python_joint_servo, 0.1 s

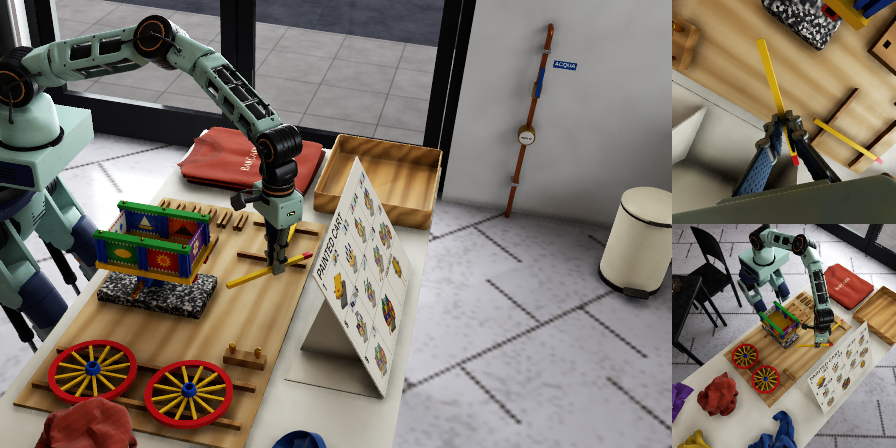R joints -3 65 -43 58 41 70 98, 660 -179 91, 0 0 -100, -74 67 0, 8. Torso joints 363. Base. Camera 955 -1403 1070, -12 81 -57, 98 19 7
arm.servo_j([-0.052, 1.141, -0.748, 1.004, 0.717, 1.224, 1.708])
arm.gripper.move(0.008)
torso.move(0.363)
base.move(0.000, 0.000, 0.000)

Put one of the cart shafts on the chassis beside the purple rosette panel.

arm.servo_j([-0.008, 1.157, -0.787, 0.969, 0.750, 1.260, 1.936])
arm.gripper.move(0.000)
